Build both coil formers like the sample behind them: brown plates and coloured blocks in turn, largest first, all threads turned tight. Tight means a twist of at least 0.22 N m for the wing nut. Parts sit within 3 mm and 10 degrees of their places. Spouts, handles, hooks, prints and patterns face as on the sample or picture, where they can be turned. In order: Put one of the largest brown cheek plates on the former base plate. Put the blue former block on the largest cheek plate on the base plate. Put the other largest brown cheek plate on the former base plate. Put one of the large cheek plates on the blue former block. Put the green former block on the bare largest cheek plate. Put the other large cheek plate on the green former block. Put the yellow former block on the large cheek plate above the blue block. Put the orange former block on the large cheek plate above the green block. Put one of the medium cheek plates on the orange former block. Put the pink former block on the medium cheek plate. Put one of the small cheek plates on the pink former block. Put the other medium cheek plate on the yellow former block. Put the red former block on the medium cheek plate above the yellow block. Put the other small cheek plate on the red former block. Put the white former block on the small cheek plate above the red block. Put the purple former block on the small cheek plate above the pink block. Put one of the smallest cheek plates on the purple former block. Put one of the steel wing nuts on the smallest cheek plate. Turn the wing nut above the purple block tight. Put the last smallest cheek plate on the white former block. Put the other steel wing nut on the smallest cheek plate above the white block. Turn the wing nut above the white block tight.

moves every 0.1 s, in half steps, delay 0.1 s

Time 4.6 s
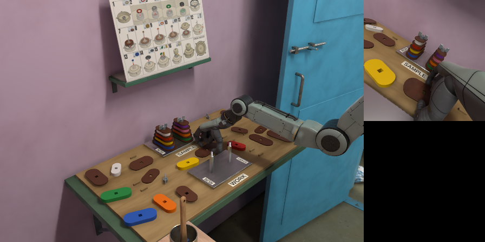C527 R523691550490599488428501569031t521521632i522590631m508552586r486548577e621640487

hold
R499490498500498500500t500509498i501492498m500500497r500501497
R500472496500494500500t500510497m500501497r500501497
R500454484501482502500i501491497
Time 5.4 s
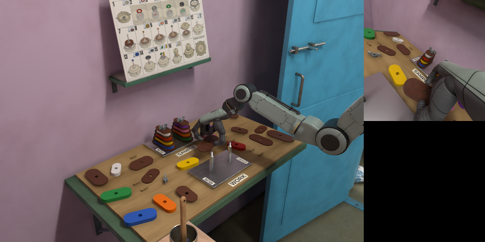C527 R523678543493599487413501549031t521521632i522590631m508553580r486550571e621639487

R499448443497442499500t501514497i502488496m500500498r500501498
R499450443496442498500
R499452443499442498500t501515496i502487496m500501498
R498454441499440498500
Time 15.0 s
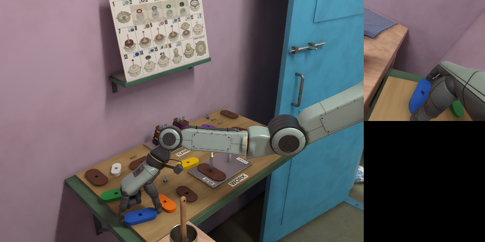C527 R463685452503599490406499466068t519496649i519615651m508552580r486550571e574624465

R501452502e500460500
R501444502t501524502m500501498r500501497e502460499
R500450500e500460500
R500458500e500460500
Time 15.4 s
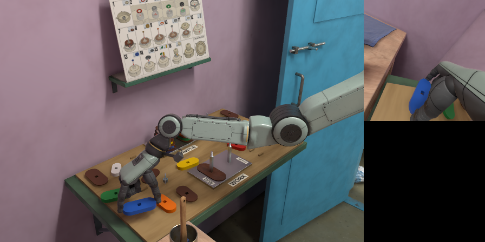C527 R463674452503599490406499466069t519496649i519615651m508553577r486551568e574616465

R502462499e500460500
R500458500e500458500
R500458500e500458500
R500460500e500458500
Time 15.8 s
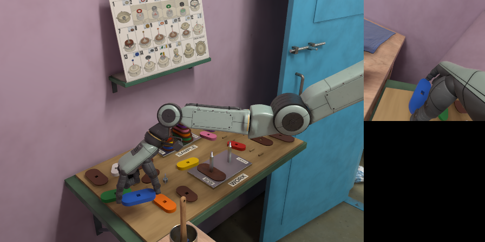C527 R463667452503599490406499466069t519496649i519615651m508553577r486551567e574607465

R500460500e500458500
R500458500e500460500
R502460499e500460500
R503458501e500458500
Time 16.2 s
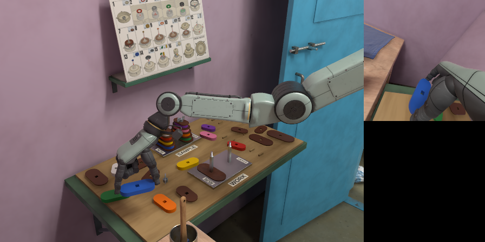C527 R463656452503599490406499466069t519496649i519615651m508553577r486551567e574598465

R500456500e500456500
R500456500e500458500
R500458500e500458500
R500460500e500458500
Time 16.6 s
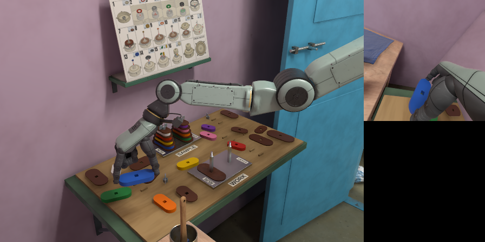C527 R463647452503599490406499466069t519496649i519615651m508553577r486551567e574588465

R500458500e500458500
R501462502e500458500
R501472502e500458500
R500482500e500472500
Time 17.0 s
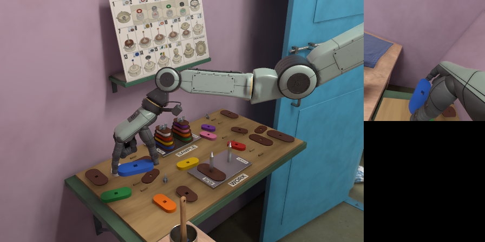C527 R463639452503599490406499466069t519496649i519615651m508553577r486551567e574579465

hold
hold
hold
hold
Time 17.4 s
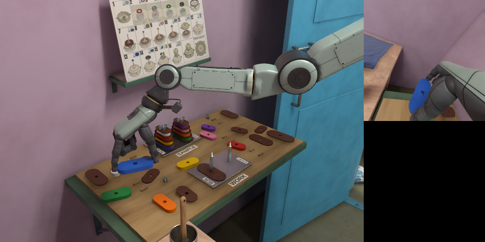C527 R463637452503599490406499466069t519496649i519615651m508553577r486551567e574576465

R504498502500502500500
R513502511500506500500
R524506521500512500500
R538510533500520500500
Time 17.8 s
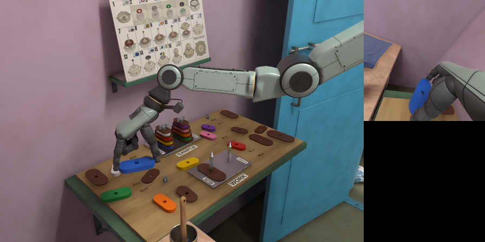C527 R464638453502599490405499468069t519496649i519615651m508553577r486551567e575578465

R550514545500526500500
R558518552500532500500
R563518556499536498500
R567518558499536498500
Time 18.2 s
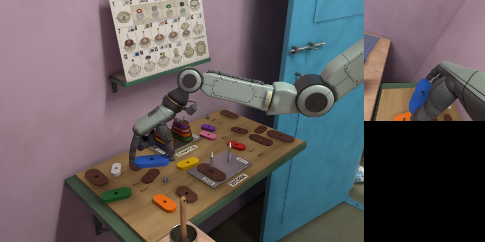C527 R476641464500599489400499490069t519496649i519615651m508553577r486551567e588593466

R568520560502536499500
R568522560502536499500
R566520561499536498500
R566520561499536498500
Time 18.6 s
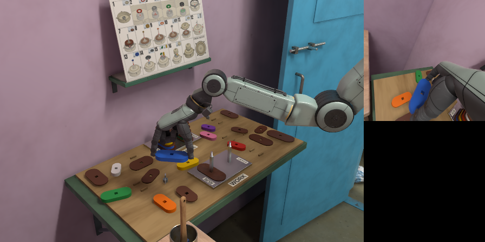C527 R491646477497599489402499518069t519496649i519615651m508553577r486551567e604606467

R566522561502536499500
R565522559502536499500
R567522558501538497500
R566522561501538497500
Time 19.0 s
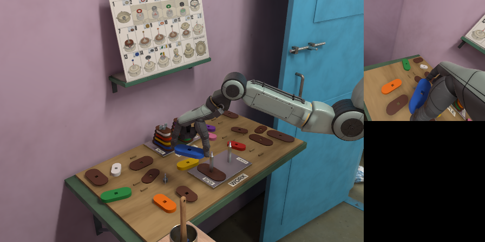C527 R505650490494599490411499545069t519496649i519615651m508553577r486551567e618613467

R565524559502536499500
R560522555502532499500
R553520548501530497500
R540518537501524497500
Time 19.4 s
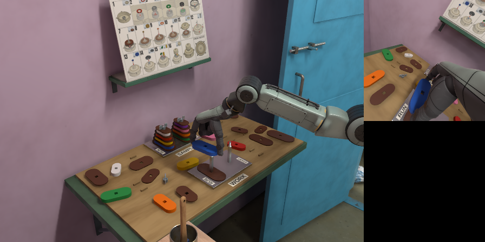C527 R518654502492599492424499564069t519496649i519615651m508553577r486551567e629617466

R527514526502516499500
R514508515
R505504504500502500500
hold
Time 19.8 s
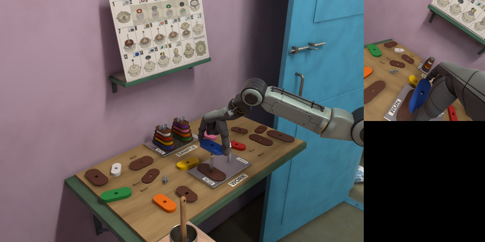C527 R524657508491599494433499574069t519496649i519615651m508553577r486551567e633619465

hold
R498506501
R498514501t502524502m500501499r500501500
R498516501
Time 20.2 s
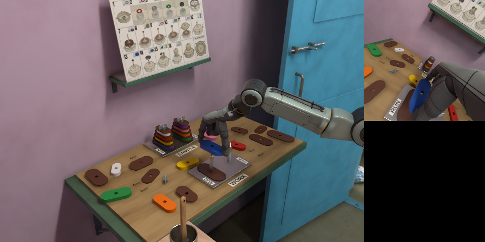C527 R524659508491599493433499574069t519496649i519615651m508553577r486551567e633619465

R500518500
R502526499
R502534499
R500548500
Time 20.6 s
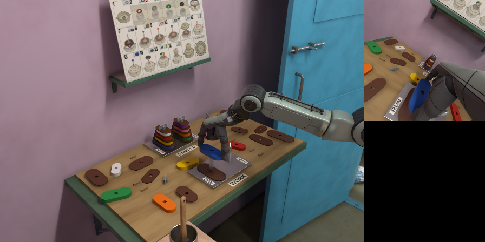C527 R524664508492599493433499574069t520496649i519615651m508554576r486552567e633619465

R500560500
R501566502
R500562500
R500542500
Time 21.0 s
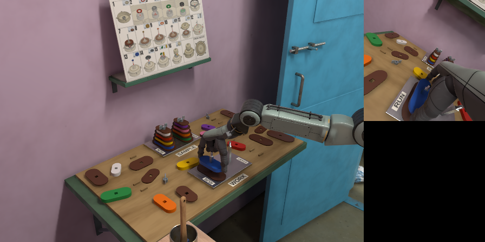C527 R524677508492599493433499574069t520496649i519615651m508554576r486552567e634619465

R500522500
R500510500
R502504499t501518502i501484502
Rt500506501i500495501
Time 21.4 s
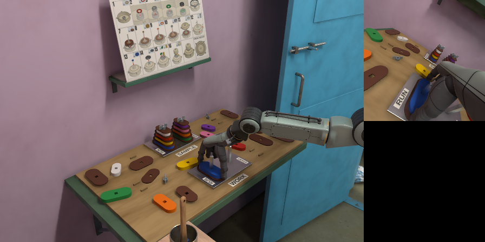C527 R524682508491599493433499574069t520496649i519615651m508554576r486552567e634619465

Rt500499500i500501500
R500498500
R500496500t500499500
Ri500500501
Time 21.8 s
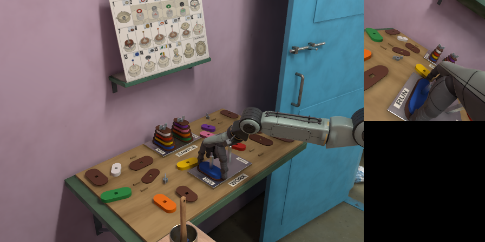C527 R524682508491599493433499574073t520494649i519617651m508554576r486552567e634619465

Rt500498500i500502500
Rt500497500i500503500
Ri500502500
R501498502t500501500m500498514r500497512
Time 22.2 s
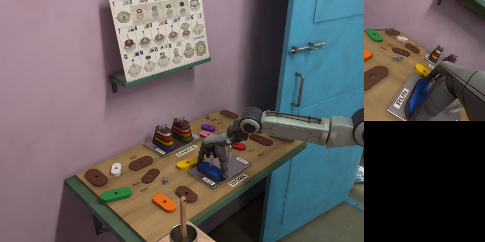C527 R524682508491599493433499574076t520491649i519619650m508554576r486552567e634619465

R501484502498502501500t500505500i500497500
R505466504498504501500t500509500i500494500r500498510
R521452516500510500500t500510500i500491500
R538446529500518500500t500511500i500490500
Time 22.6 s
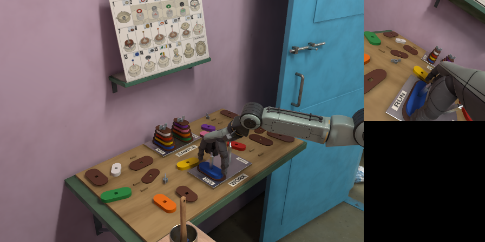C527 R525677509491599493435499576066t520498649i519614650m508552589r486549579e635619465

R553456543500526500500t500511500i500490500
R564470553500532500500t500510497i500489495
R570484556499536498500t500510491i500490491
R569492555497536499500t500506499i500495501m500500499r500500499
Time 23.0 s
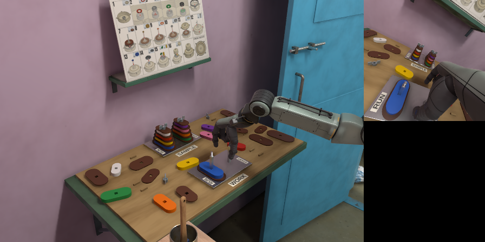C527 R537668519489599495452499588045t520512647i519600648m508552590r486549580e640620464

R569500555500536500500t500498502i500501499m499500500r500500501
R568504557500536500500t500499499i500499496r500500501
R570506556500536500500t500501493r500500501
R570508556500536500500t500507499i500495501m501500499r500500499
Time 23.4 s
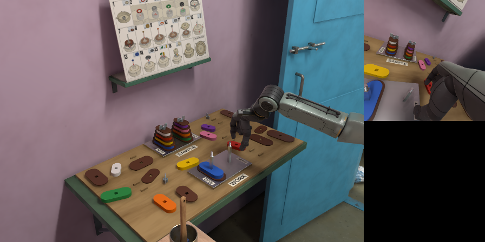C527 R550668530487599497474500597042t520513647i520597645m507552589r486548580e646621464

R567510556500536500500t499500498i500500499m501500500
R567512556502536499500t500500498
R569514555501536497500t499499496
R569514555499536498500t500500497r500500501
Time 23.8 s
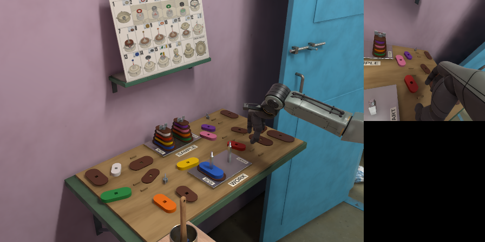C527 R568670544486599501505500600038t520516641i520595641m508552589r487548579e649622464

R567514556500536500500
R567514556502536499500
R567514556502536499500
R567514556500536500500
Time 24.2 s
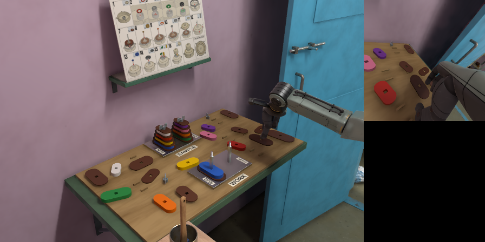C527 R583673556486599504532501595038t520517639i520596641m508552589r486548580e649622466

R567514556500536500500
R566514554502534499500
R561514548502532499500
R550514542502528499500
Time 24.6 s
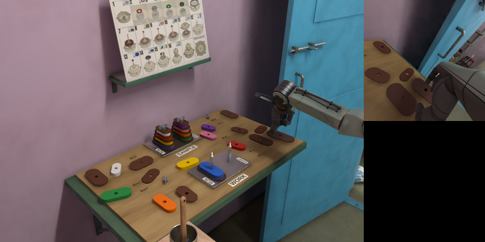C527 R598676568487599507556501583038t520517639i520596641m508552589r486548580e648621470

R537514532502520499500
R526512520502514499500
R512508509
hold
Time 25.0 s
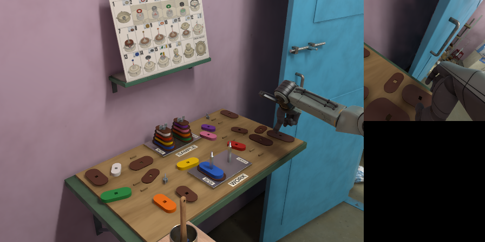C527 R605679575488599510567501574038t520517639i520596641m508552589r486548580e646620474

hold
hold
R500512496
R502524492502500499500
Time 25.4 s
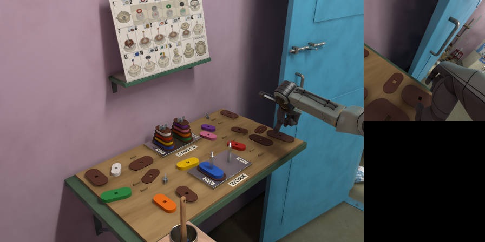C527 R605680575488599510567500574038t520517639i520596641m508552589r486548580e646620474

R502530492
R501530495502500499500
R502524499
R500516500t500501497i500499497
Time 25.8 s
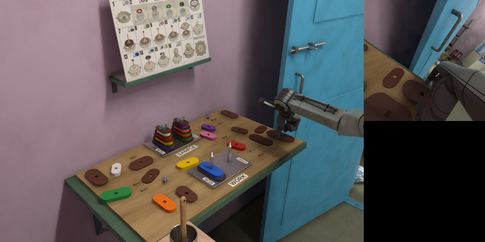C527 R606686573489599511567499574038t520517639i520596641m508552589r486548580e646620473

R498510501t502505492i502496492
R498510501t502505492i502496492
R498510501t502505493i502496493
Rt501504497i501495497
